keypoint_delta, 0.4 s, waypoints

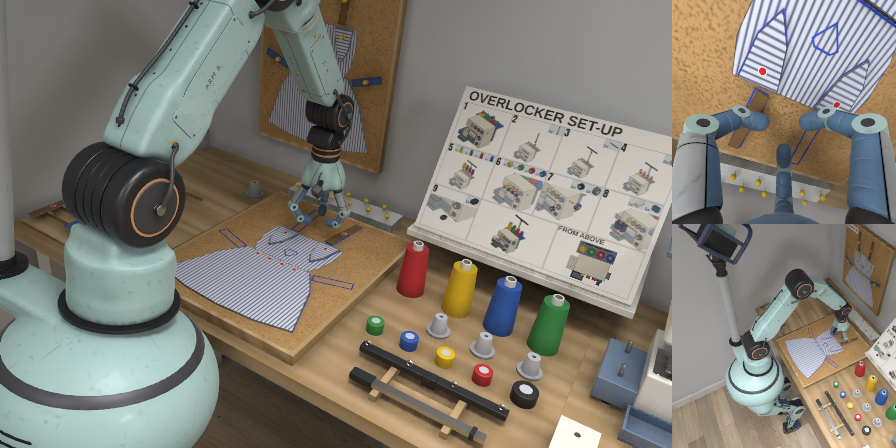R 24 631 1128, 0 100 0, -79 0 61, 38, tips 0 -27 133, 24 13 132, -23 13 133. Base. Camera 668, 5 49 87, 100 -9 0

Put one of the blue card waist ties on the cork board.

R353505468498499503503499495i500500500m500500500 B500500500
